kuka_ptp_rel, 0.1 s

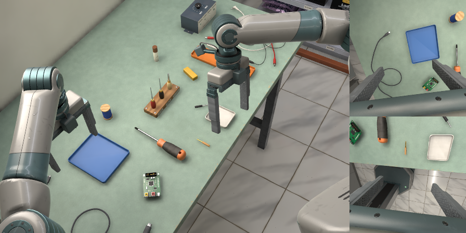R joints 82 69 -81 111 107 -94 46, 469 -370 138, -25 23 -94, -8 -97 -21, 128. L joints 90 3 -81 55 84 -98 52, 735 -18 178, 0 0 -100, 0 -100 0, 128. Torso joints 677. Camera 133 236 1056, 41 -45 -80, -79 -61 -6

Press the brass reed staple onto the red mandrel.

R: PTP_REL {A1 1.05, A2 -1.60, A3 -1.47, A4 -0.60, A5 -0.78, A6 -0.51, A7 0.57}
L: PTP_REL {A1 -0.35, A2 0.08, A3 -0.13, A4 0.22, A5 -0.18, A6 0.31, A7 0.11}
SET_torso({t1 4.7})
